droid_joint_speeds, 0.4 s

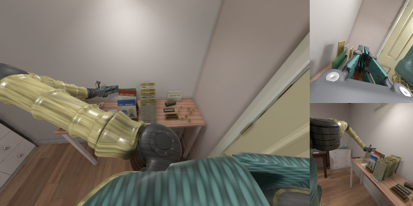R joints 109 10 -48 90 -34 -93 124, 414 -737 269, -97 -18 15, -16 98 13, 0. Torso joints 638. Head -85 41. Camera 58 -86 714, 7 -75 -66, -100 -9 0

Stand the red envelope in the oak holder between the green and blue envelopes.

[-0.05, 0.02, 0.01, 0.01, 0.02, 0.04, 0.02, 1.00, 0.000, 0.00, 0.00]
